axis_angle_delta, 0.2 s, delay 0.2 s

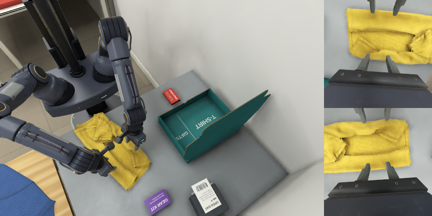R 553 -69 74, -7 27 -96, 97 24 0, 46. L 525 60 78, 6 -21 -98, -97 -25 0, 48. Base. Camera 887 -8 985, -43 27 -86, 53 85 0

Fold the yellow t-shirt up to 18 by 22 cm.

right position: 5.4 1.3 3.1; rotation: -0.97 -0.24 0.01 7.7; gripper: 5.2
left position: 5.1 1.1 2.8; rotation: 0.95 0.30 -0.01 4.3; gripper: 5.3
base: 0.0 0.0 0.0
